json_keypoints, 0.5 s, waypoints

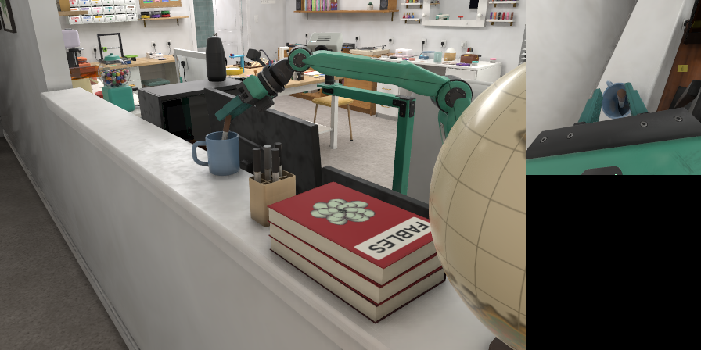R 438 -391 137, 61 -54 -58, -78 -56 -29, 41. Camera 950 501 389, -53 -77 -37, -82 58 -4
{"arm": {"points": [365.7, -326.1, 206.9, 462.0, -374.0, 145.6, 414.7, -407.8, 127.9]}}

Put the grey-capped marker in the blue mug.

{"arm": {"points": [367.4, -324.4, 225.4, 466.9, -369.9, 165.0, 412.1, -408.6, 144.5]}}
